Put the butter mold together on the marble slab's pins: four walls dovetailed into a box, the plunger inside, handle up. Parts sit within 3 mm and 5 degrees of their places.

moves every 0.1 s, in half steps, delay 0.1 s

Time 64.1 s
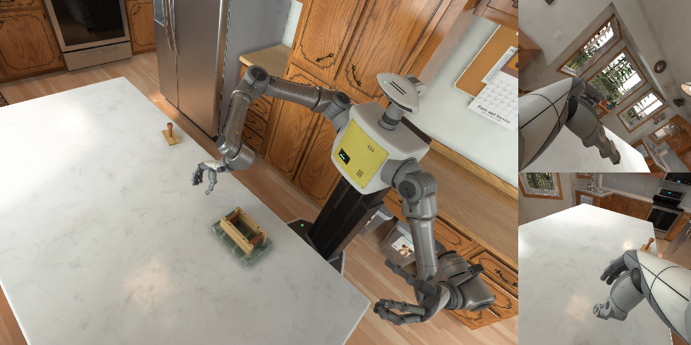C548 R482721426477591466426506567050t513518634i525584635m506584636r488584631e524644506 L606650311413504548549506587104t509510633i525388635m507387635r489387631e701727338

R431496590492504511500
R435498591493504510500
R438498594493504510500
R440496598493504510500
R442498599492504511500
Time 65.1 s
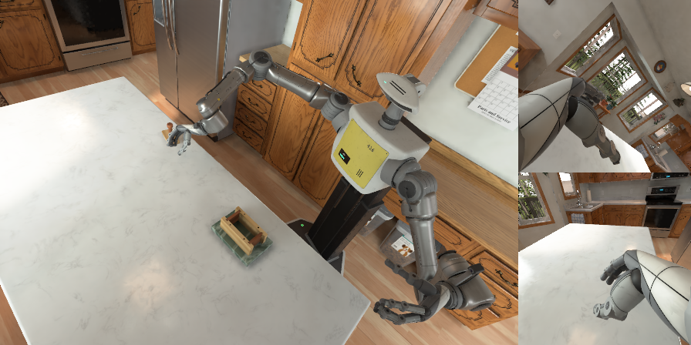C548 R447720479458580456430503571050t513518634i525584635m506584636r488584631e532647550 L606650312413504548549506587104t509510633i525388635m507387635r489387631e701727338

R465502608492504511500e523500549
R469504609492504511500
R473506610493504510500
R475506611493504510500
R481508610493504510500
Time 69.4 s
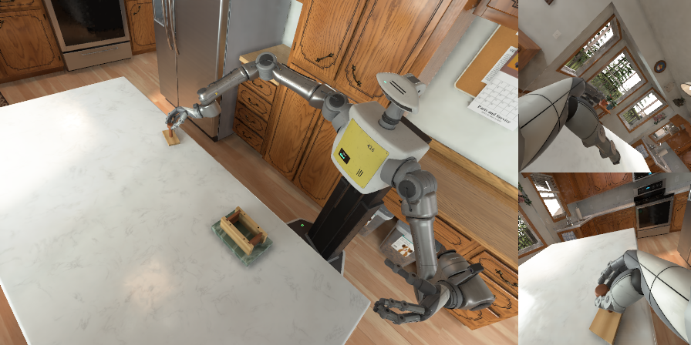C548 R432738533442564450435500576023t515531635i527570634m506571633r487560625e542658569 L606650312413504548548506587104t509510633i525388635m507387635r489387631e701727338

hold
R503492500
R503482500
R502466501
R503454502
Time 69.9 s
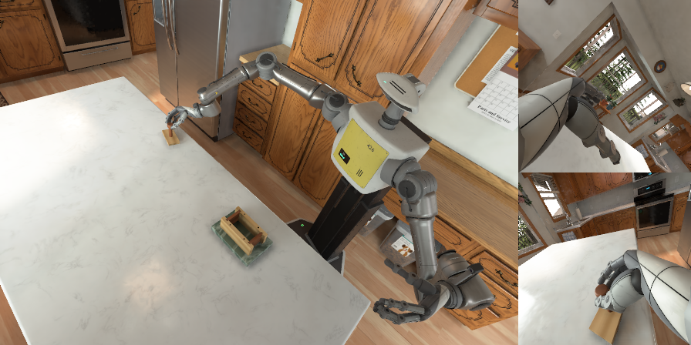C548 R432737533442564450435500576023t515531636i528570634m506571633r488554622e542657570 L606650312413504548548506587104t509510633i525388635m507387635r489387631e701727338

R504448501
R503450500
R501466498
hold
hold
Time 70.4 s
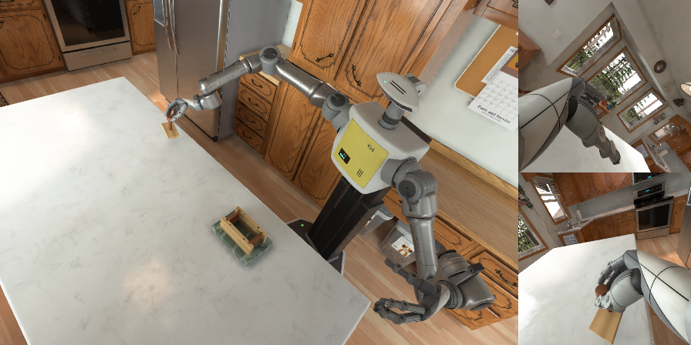C548 R432726533442564450435500576023t515531636i528570634m506571633r488554622e544651572 L606650312413504548548506587104t509510633i525388635m507387635r489387631e701727338

hold
R525494486500498500500
R548490469
R563486455500496500500
R572484444e513484512
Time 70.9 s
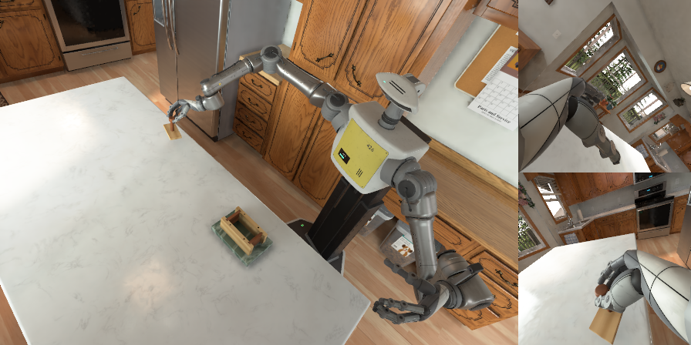C548 R436726530442564450434500575023t515531636i528570634m506571633r488554622e546650574 L606650312413504548549506587104t509510633i525388635m507387635r489387631e701727338

R580484435500496500500e511482508
R584484428501494498500e508486506
R583484425501494498500e503488500
R582482424501494498500
R580484422501494498500
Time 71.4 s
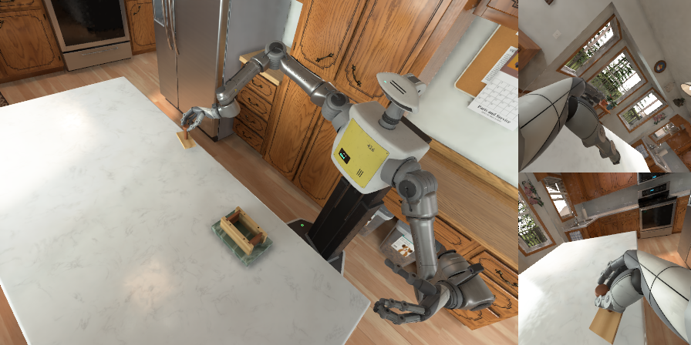C548 R457722512445565448431500573023t515531636i528570634m506571633r488554622e550646577 L606650312413504548548506587104t509510633i525388635m507387635r489387631e701727338

R578482421500494500500
R578484418500494500500
R576484417501494498500
R575484416501494498500
R573482415500494500500e461502451
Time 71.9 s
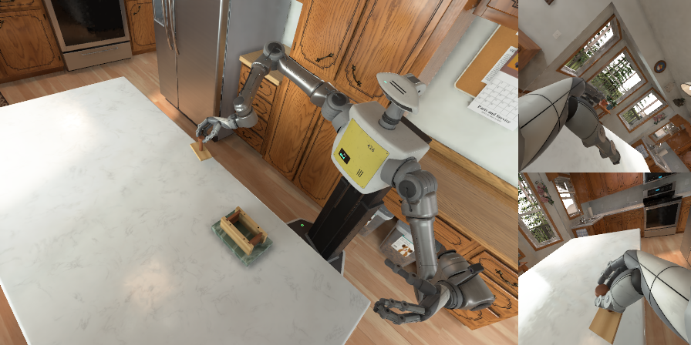C548 R478718491448566446428499569023t515531636i528570634m506571633r488554622e546646572 L606650312413504548548506587104t509510633i525388635m507387635r489387631e701727338

R570482412500494500500
R568484411501494498500
R567484410501494498500
R565484409501494498500
R563484408501494498500e455508399
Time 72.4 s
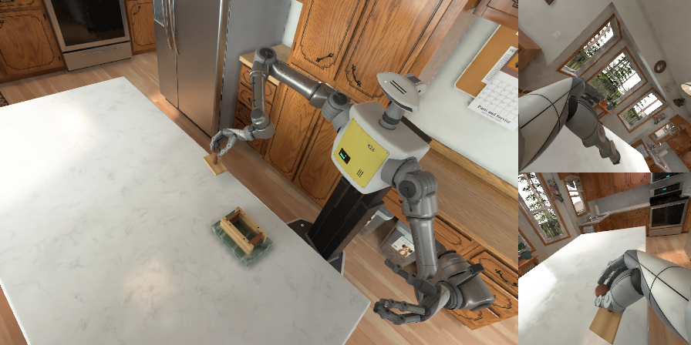C548 R496713468451567444425499566023t515531636i528570634m506571633r488554622e535648557 L606650312413504548548506587104t509510633i525388635m507387635r489387631e701727338

R561484408500494500500e460506393
R557484406500494500500
R556484404500494500500
R553486405500494500500
R551486404501494498500e488492382
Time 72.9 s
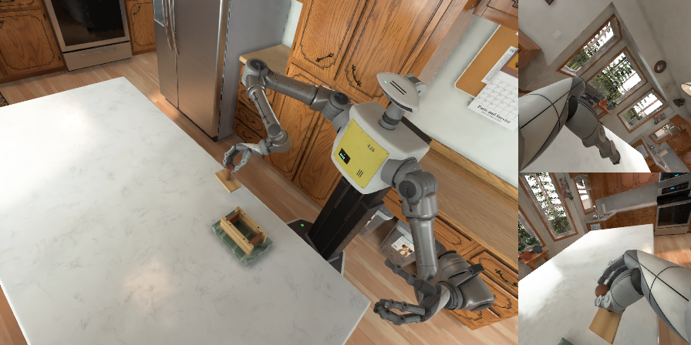C548 R512710442454567442421499562023t515531636i528570634m506571633r488554622e525651529 L606650311413504548548506587104t509510633i525388635m507387635r489387631e701727338

R547488403501494498500e502460370
R545488402500494500500e516442365
R543490402500494500500e524454373
R539492404501494498500e529464387
R532498414e530474403
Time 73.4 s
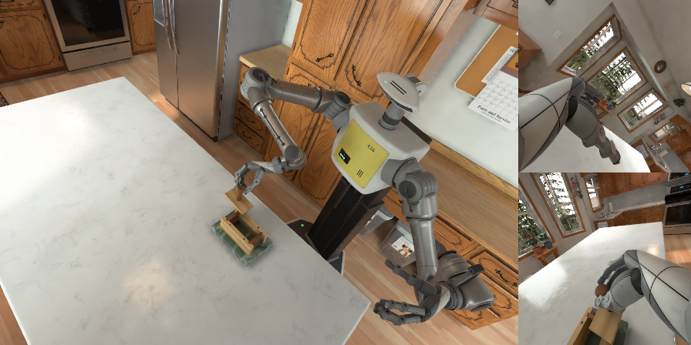C548 R525707412457568441418499557023t515531636i528570634m506571633r488554622e528640489 L607651311413504548548506587104t509510633i525388635m507387635r489387631e701727338

R526502425500496500500e527490420
R520512440500496500500
R515520456500496500500
R508526479
R502526497498498499500
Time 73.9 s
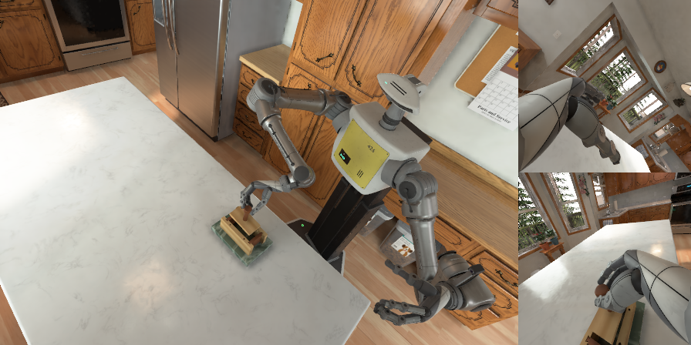C548 R531710395459569440417498555023t515531636i528570634m506571633r488554622e532641475 L606651311413504548548506587104t509510633i525388635m507387635r489387631e701727338

R500516503
hold
R502498504
hold
hold
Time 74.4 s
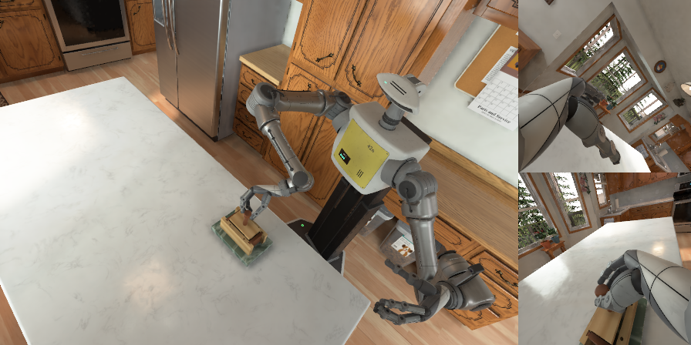C548 R531714394460569439416499554023t515531636i528570634m506571633r488554622e532643473 L606650311413504548548506587104t509510633i525388635m507387635r489387631e701727338

hold
R501498506
R500498507
hold
hold
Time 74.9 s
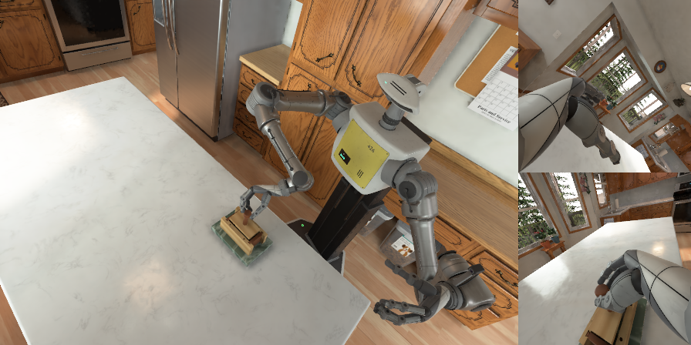C548 R531714394460569439416499554023t515531636i528570634m506571633r488554622e532643474 L606650311413504548548506587104t509510633i525388635m507387635r489387631e701727338

hold
R502500501503500500500
R502500501504500498500
R502502501504500498500
R500504503
R500506503
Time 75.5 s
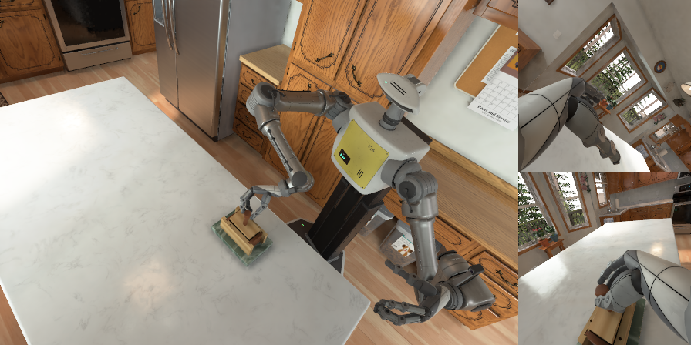C548 R531715394461571441416499554023t515531636i528570634m506571633r488554622e532643473 L606651311413504548548506587104t509510633i525388635m507387635r489387631e701727338

R500506503
R500504503
R502502501
R502500501
R502502501
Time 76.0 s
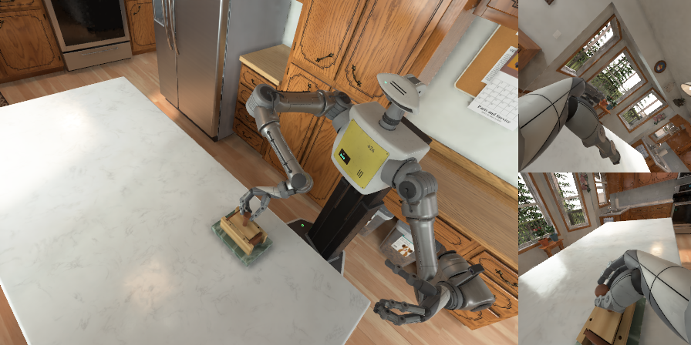C548 R531716394461571441416499554023t515531636i528570634m506571633r488554622e532645473 L606651311413504548548506587104t509510633i525388635m507387635r489387631e701727338

R500504503
R502506504497500500500
R504508508494500501500
R504508511493500502500
R501504508
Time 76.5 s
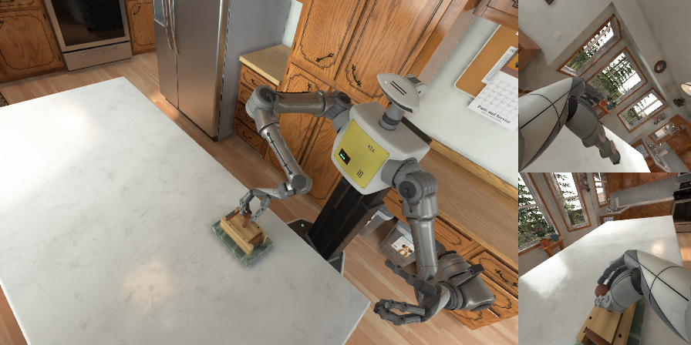C548 R531718394461569440416500554023t515531636i528570634m506571633r488554622e532646473 L606651311413504548548506587104t509510633i525388635m507387635r489387631e701727338

hold
hold
hold
R504508508496502502500
R504518511493504502500
R503524510494502501500
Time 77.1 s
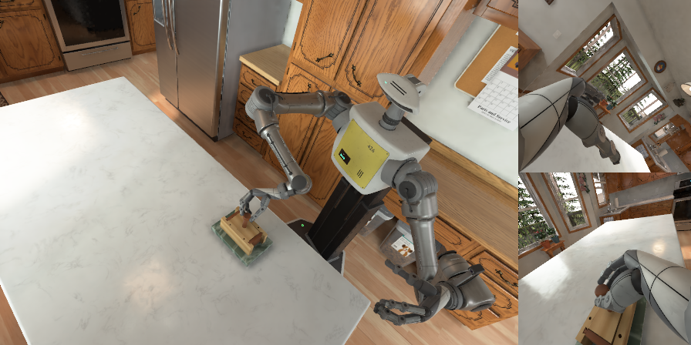C548 R531720395459567438416500555023t515531636i528570634m506571633r488554622e532648473 L607651311413504548548506587104t509510633i525388635m507387635r489387631e701727338

R501528506e505510486
R500534503e512502474
R502534501e509510477
R502528504e505520486
R501522506e502518494
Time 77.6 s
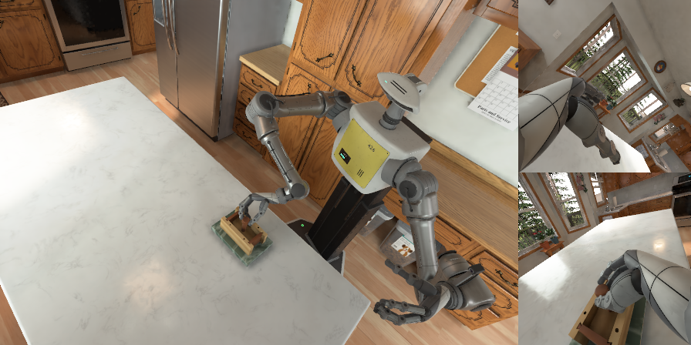C548 R531728395458566437417501556023t515531636i528570634m506571633r488554622e533651469 L607650311413504548548506587104t509510633i525388635m507387635r489387631e701726338

R501514506
R500508503
R502504501
hold
hold
